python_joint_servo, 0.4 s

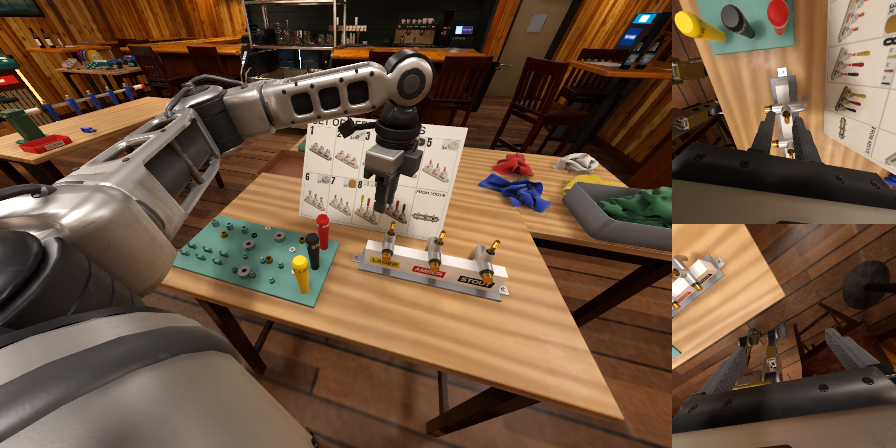R joints 119 61 -89 107 112 -110 50, 377 -282 310, 0 0 -100, 0 -100 0, 110. L joints 93 40 -81 97 93 -100 146, 461 171 194, 0 0 -100, 100 -3 0, 25. Torso joints 461. Base. Head 34 42. Camera 109 47 460, 61 42 -67, 57 -82 0
right.servo_j([2.070, 1.072, -1.552, 1.869, 1.952, -1.928, 0.871])
right.gripper.move(0.110)
left.servo_j([1.622, 0.701, -1.417, 1.692, 1.629, -1.748, 2.542])
left.gripper.move(0.025)
torso.move(0.461)
base.move(0.000, 0.000, 0.000)
head.move(0.602, 0.735)

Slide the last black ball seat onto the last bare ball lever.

right.servo_j([2.070, 1.071, -1.552, 1.870, 1.952, -1.928, 0.872])
left.servo_j([1.561, 1.000, -1.389, 1.854, 1.611, -1.738, 2.309])
head.move(0.600, 0.733)
